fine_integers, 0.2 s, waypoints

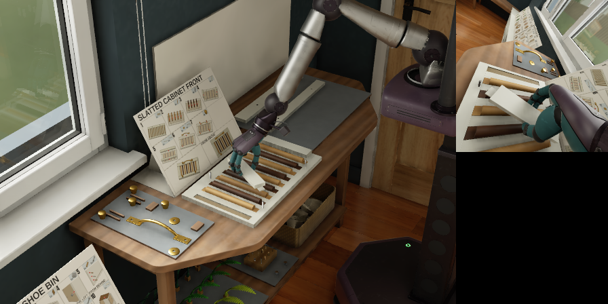R 474 425 78, 1 2 -100, 46 89 2, 36, tips 15 22 124, 24 72 125, 6 72 125, -10 43 56, -22 42 51. Base. Camera -543 1997 1382, 47 -69 -55, -83 -56 -1
47404,42451,7802,7380,30451,358,3569,1534,2160,12415,2392,7224,12514,632,7234,12517,-1006,4306,5579,-2204,4228,5092,0,0,0

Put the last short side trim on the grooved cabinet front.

47319,48904,7898,4182,31158,433,2077,1617,3214,12234,2308,6699,12424,607,6722,12390,-1037,4246,5604,-2166,4228,5082,6,3,0
